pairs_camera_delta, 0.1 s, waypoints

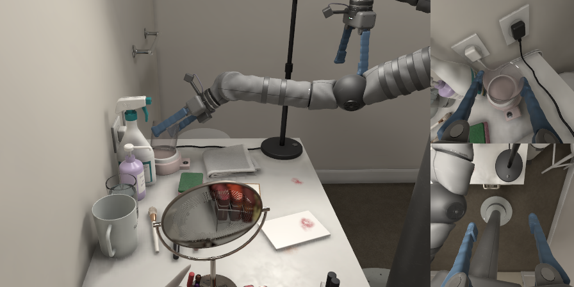R 407 -233 1160, 0 89 47, -19 -46 87, 124. L -155 -39 1197, -80 51 32, 37 0 93, 83. Camera 637, 0 -88 -47

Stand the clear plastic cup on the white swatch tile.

R: position x=+0 y=+0 z=+0 | L: position x=-1 y=-15 z=-11 rotation rx=+2.5 ry=+0.9 rz=-0.7 grip=-17
